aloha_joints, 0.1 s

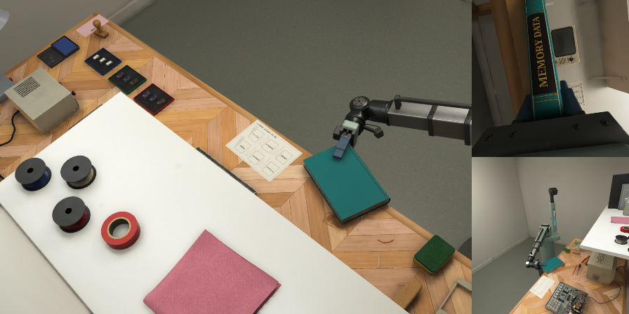R joints 30 75 85 108 89 -93 -16, 727 -143 16, 46 89 0, 0 0 100, 36. Camera 891 733 1297, 10 -58 -81, -99 1 -13
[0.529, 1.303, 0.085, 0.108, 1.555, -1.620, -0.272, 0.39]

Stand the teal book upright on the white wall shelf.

[0.523, 1.332, 0.083, 0.106, 1.548, -1.622, -0.258, 0.01]
